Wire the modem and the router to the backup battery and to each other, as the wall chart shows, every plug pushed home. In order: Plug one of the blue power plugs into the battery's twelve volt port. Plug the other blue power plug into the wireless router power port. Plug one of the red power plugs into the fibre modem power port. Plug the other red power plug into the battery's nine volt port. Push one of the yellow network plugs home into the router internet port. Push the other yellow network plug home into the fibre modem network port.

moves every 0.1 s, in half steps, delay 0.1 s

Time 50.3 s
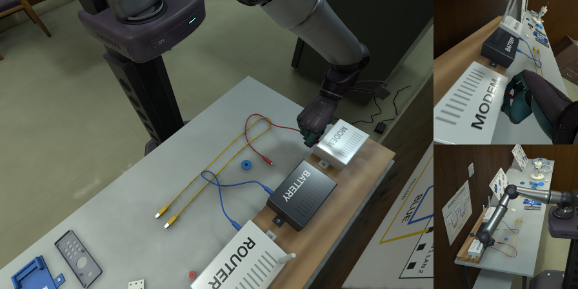C558 R562644338511599487425499434000t515539604i518558608m507545562r490543556l478542551e511536350

R513496491
R503496493
R495498496
R493498497
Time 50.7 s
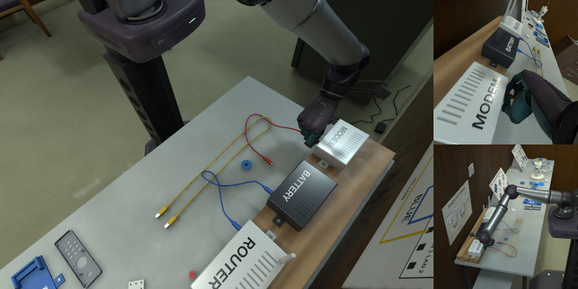C558 R562644338511598487425500434000t514539604i518558607m507545562r490543556l478542551e511536350

R492498498
hold
hold
hold
Rt503514491i503484491
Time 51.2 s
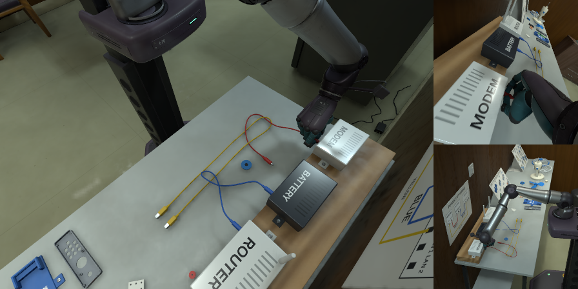C558 R561644338512598487425500434000t516539605i518558607m507545562r490543556l478542551e511535349

Rt499500500i500499500
Rt500498500i500502500
R496500498t501497500i499504500
Rt502494500i499507499m500499503r500499502l500499501
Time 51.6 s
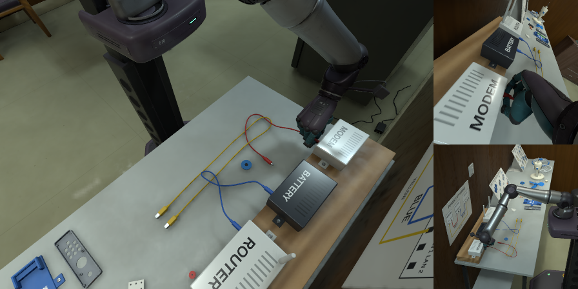C558 R561644338512598486425500434001t515536605i519559608m507545562r490543556l478542551e510535349

Rt502493501i499506500m500499506r500496503l501497503
Rt502493501i500503500r500499505l500499504
Rt501498501m499500506r500499504l500499503
R496490503m499500506r500501505l501499506
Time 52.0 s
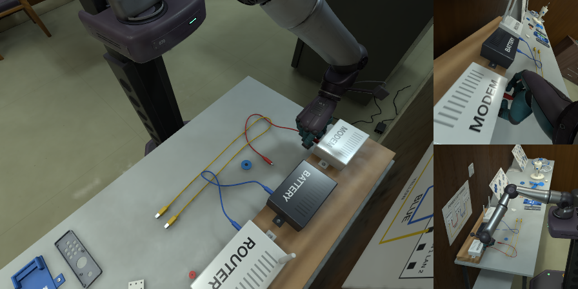C558 R561644338511598486425500434011t517528606i518565607m507544568r490541560l478540554e510535349

R493476506
R484460506t500501500m500500503r500500503
R471450506r500500502
R450454503
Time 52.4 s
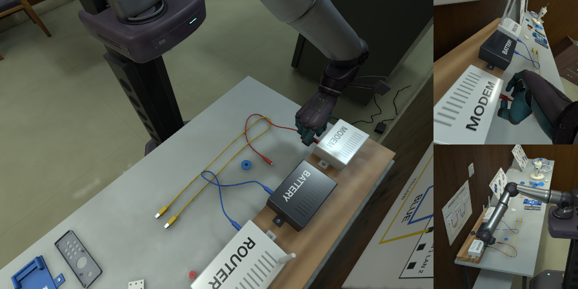C558 R560640339512598486425500434010t518529606i518565608m506544574r490541564l479539559e509533349

R427466496r500499501
R406482488500498500500r500499501e447454462
R389498483
R387516482500498500500
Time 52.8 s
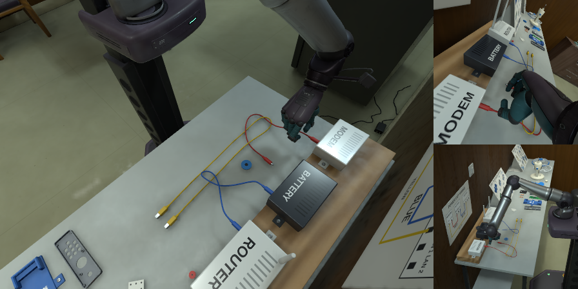C558 R547635338512598486425500433010t518529606i518565608m506544574r490540566l479539559e503524344

R393536482500498500500
R414550486
R432560490498498499500
R451560492
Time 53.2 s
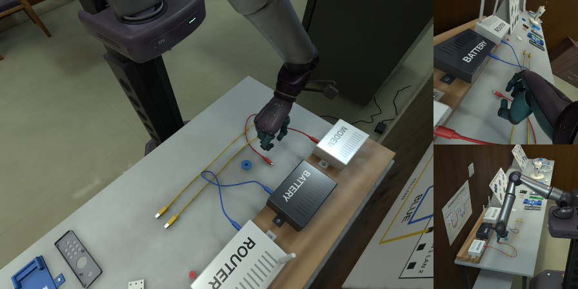C558 R530641335512598486426500432010t518529606i518565608m506544574r490540566l479539559e495521338

R461554495
R473538496
R483520499
hold
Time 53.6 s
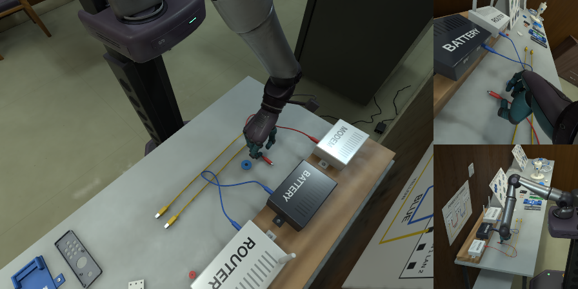C558 R524650334513598486427500432010t518529606i518565608m506544574r490540566l479539559e495526336

hold
hold
R504512495
R510522489
R511532485501502498500
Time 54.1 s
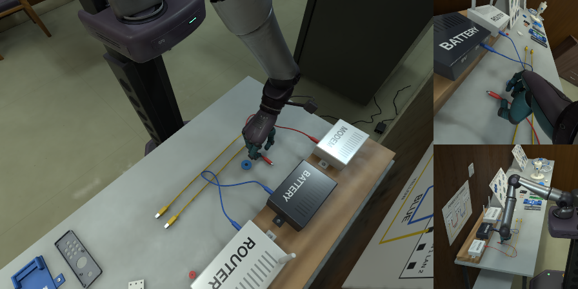C558 R524651334513598486427500432010t518529606i518565608m506544574r490540566l479539559e496527336

R512532484
R511530485500502500500
R508524488
R506514492
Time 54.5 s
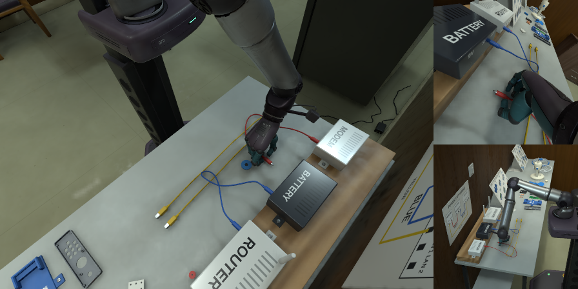C558 R526657331513598486426500433010t518529606i518565608m506544574r490540566l479539559e497533336

hold
R499504497i499500500
hold
hold
Rt501504501i501496501
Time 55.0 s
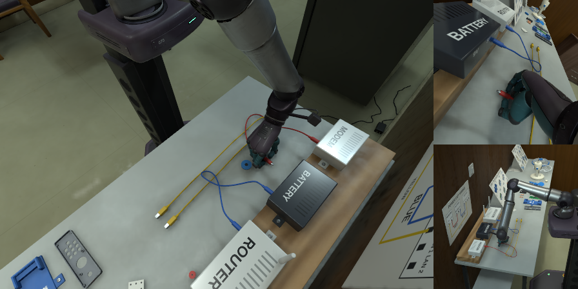C558 R527658330513598486426500433009t517530605i518565607m506544574r490540566l479539559e498534336

hold
Ri501496501
Ri500495500
Rt500502501i500495500
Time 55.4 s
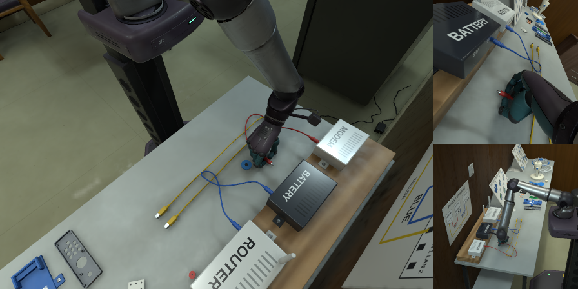C558 R527658330513598486426500433004t518533606i519561608m506544574r490540566l479539559e497534336

Rt500498500i500495500
Ri499500500
Rt501510495i502490494m500500499r500500498l500501499
Rt503523487i504481486m500500497r500500497l500500498
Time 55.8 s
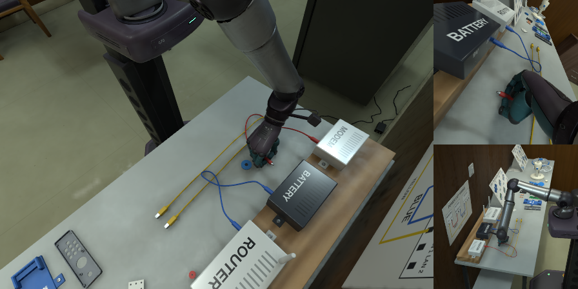C558 R527658330513598486426500433002t517533605i519557607m506544574r490540566l479539559e497534336

Rt504529480i506476480r500500497l501500497
R495494502t504527481m500500497r500500497l501500497
R494482504t505527481i506475480m500500497r500500497
R489464508t504525483i506475482m500500497r500500497l500500498
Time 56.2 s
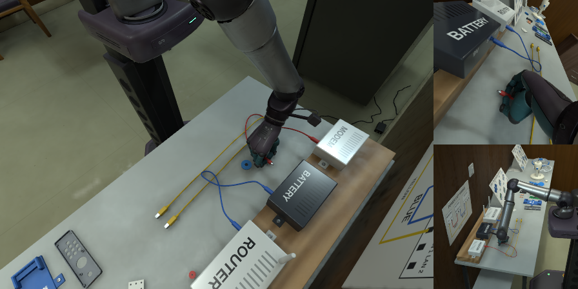C558 R527658330512598486426500433000t518537604i519556606m506544570r490540562l479539556e498534336

R486448511t503521486i505478485m500500497r500500497l500500498
R482432516t502518489i504481487m500500497l500501498e475444497
R481416517502498501500t502514492i503484490m500500497r500501497l500501498e468432498
R494422504t502511494i503487492m500500497l500501498
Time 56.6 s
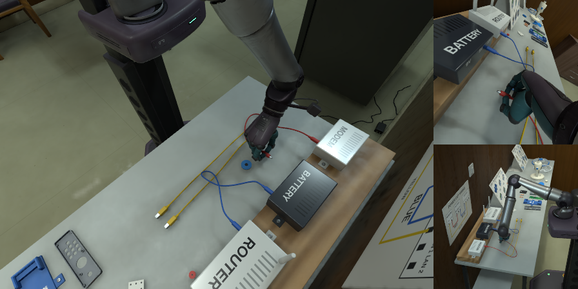C558 R525649332513598486426500433000t517537605i519556607m506544566r490540559l479540553e495527336

R516448476502498501500t503513492i503485491m500500497r500501498l500501498
R536482453502498501500t503517489i504483488m500501498
R547508443502498501500t502513492i503486491m500501498r500501499l500501499
R545520448t502512493i503487492l500501499
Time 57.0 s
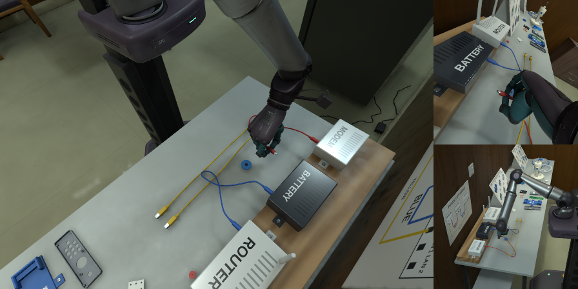C558 R528641328512598487427500432000t518537605i519556607m506545563r490541557l478541551e491520336

R537520460500498500500r499502499
R524514472
R515508483
R506504492t501513493m500500501
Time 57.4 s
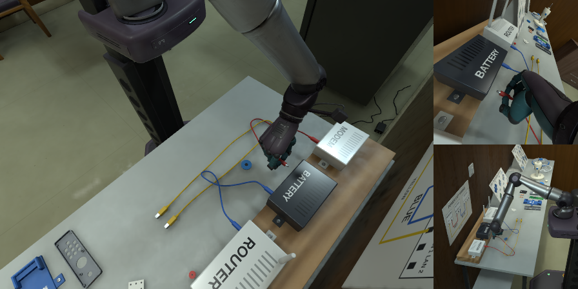C558 R534644321512599488427500431000t518536605i519556607m506545562r490543556l478542550e493525335

hold
hold
hold
R503498495
